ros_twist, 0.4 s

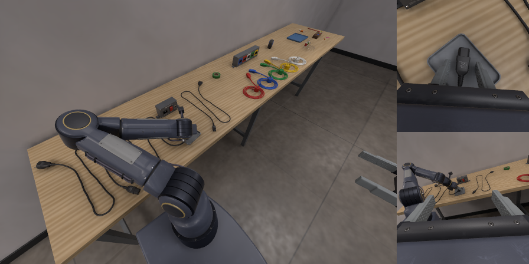R 463 -57 284, -17 98 -7, 97 16 -19, 110. L 260 505 27, 32 51 -80, 85 -52 0, 47. Camera 17 62 648, 37 50 -78, 80 -60 0

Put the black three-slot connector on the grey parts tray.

right_twist: {linear: {x: 0.000, y: 0.000, z: 0.000}, angular: {x: 0.00, y: 0.00, z: 0.00}}
right_gripper: {position: 0.110}
left_twist: {linear: {x: -0.021, y: -0.033, z: 0.168}, angular: {x: 0.17, y: -0.09, z: 0.00}}
left_gripper: {position: 0.047}
